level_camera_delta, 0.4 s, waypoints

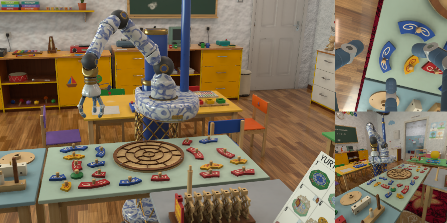R -350 557 1683, 1 100 1, 1 1 -100, 72, tips 0 -51 147, 35 20 147, -35 20 147. Base. Camera 1480, 0 31 95, 100 -1 0

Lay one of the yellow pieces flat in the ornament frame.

R470545450500583501470t500518500i488493500m512493500 B500500500
